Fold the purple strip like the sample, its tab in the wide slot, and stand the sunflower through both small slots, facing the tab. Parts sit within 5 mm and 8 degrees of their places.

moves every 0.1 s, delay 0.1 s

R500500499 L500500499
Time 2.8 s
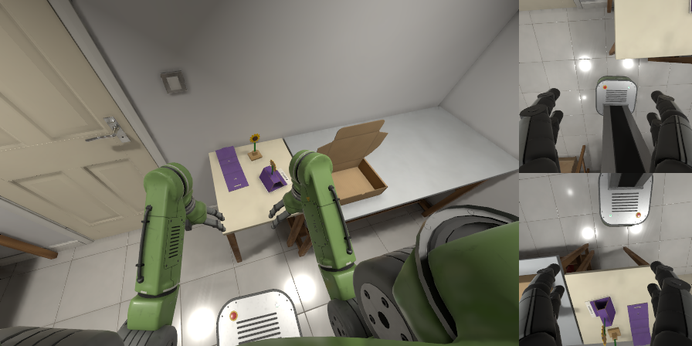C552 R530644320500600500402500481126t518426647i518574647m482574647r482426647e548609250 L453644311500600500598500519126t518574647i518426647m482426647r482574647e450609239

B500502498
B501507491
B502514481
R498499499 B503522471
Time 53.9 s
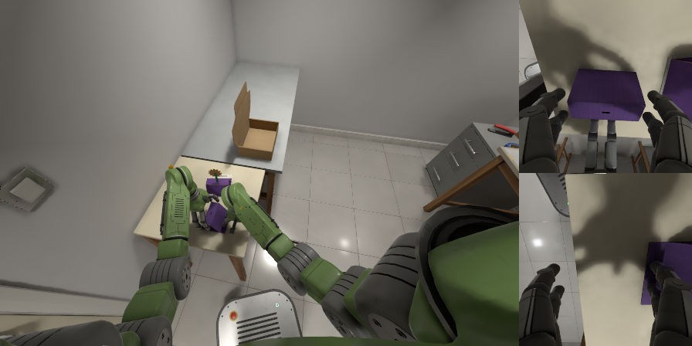C552 R481704338501600500402501520126t518426647i518573646m482574647r482426647e528633279 L446692346521598496517501599116t518568647i518435647m482435647r482566648e445629272

hold
Ri500496502 Lt500504498i500492498m500493498r500506498
Lt500498500i500502499m500502499r500499499
Lt500491500i500510500m500510500r500491500
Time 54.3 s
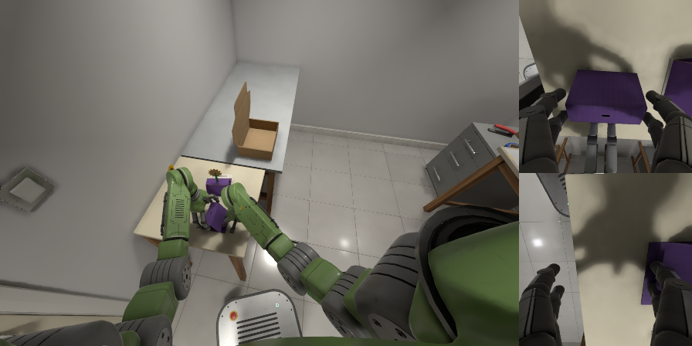C552 R481704338501600500402501519126t518426647i518573646m482574647r482426647e528633279 L446692346521598496517501599117t518567646i518434647m482434647r482566647e445629272

Lt500486500i500512500m500513500r500488500
Lt500491500i500505500m500505500r500489500
Lt500497502i500508502m500508502r500493502
Ri500496502 Lt500490502i500521502m500522502r500481502
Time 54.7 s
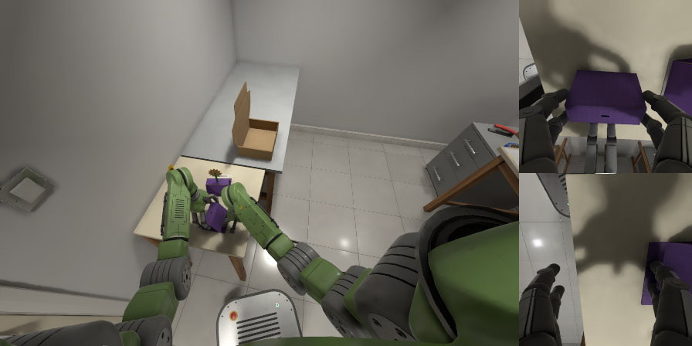C552 R481704338501600500402501519126t518426647i518574647m482574647r482426647e528633279 L446693346521598496516500599105t519561646i518440646m482439646r482560646e445629272

Lt500481502i500534500m500534500r500470501
Lt500479501m500534499r500467500
hold
Rm500497502 Li500530499
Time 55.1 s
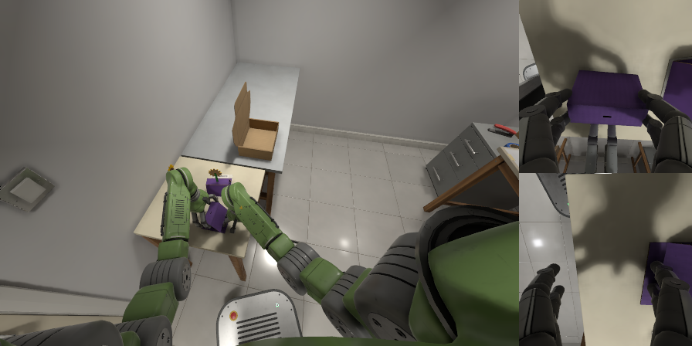C552 R481704339501600500402501520126t518426647i518574647m482573647r482426647e528633279 L446692346520598496517500599094t520555648i518444647m482444647r482561646e445630272

L502500500500500499500
Rm500497501 L501499499499500495500
Ri500497501 L500499499498500492500
Rm500498501 L499498500498500490500
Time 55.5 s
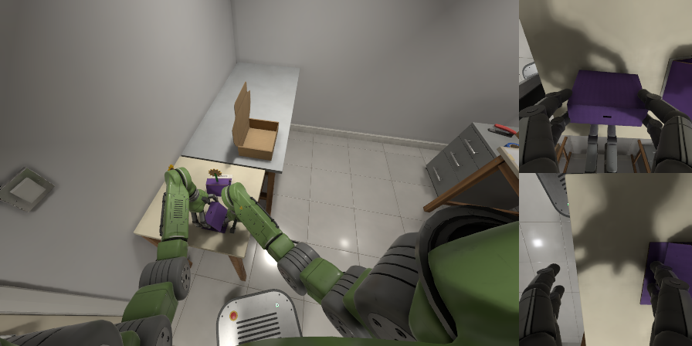C552 R481704339501600500402501520126t518426647i518573647m482573647r482426647e528633279 L446692346523597496516500599094t520554648i518444647m482444647r482561646e444629272

Rm500498501 L499498500498500489500
L500499499498500489500
L501499499498500490500
Rm500499501 L504500499
